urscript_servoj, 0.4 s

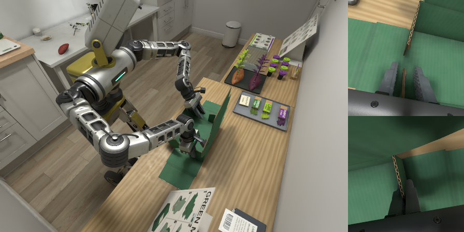R joints 93 25 -107 90 -104 69 -106, 523 -90 804, 29 -2 -96, -7 -100 0, 2. L joints 75 51 -93 122 35 -69 76, 482 160 813, 64 -7 -77, -11 -99 0, 29. Torso joints 314. Base. Camera 600 -515 1552, -26 61 -75, 92 40 1
servoj([1.6268, 0.4311, -1.8616, 1.5772, -1.8075, 1.2102, -1.8478]) # right
rq_move(250) # right
servoj([1.3042, 0.8903, -1.6199, 2.1334, 0.6114, -1.2101, 1.3250]) # left
rq_move(188) # left
set_torso([0.314])
set_base([0.000, 0.000, 0.0000])

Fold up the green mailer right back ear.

servoj([1.6130, 0.4254, -1.8636, 1.5589, -1.7934, 1.2042, -1.8683]) # right
rq_move(247) # right
servoj([1.3005, 0.8892, -1.6212, 2.1305, 0.6060, -1.2073, 1.3263]) # left
rq_move(216) # left
set_base([0.000, 0.000, 0.0001])
